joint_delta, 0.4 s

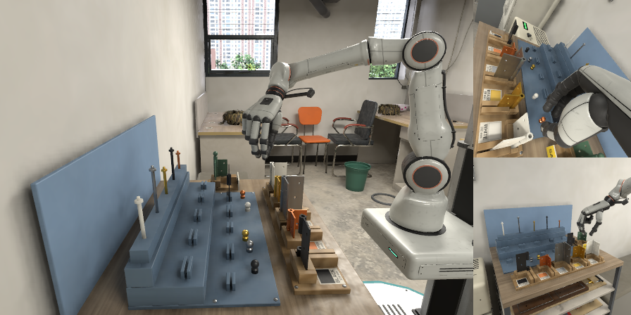R joints 29 4 101 19 88 -123, 551 -88 110, 8 6 -99, 57 82 10, 18, tips 21 47 176, 33 87 178, 9 87 178, -14 57 94, -31 55 84. Torso joints 350. Base. Camera 675 801 359, -3 -96 -29, -100 4 0

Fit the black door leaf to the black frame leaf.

R450470535564301739500t500500500i500500500m500500500r500500500l500500500 B500500500
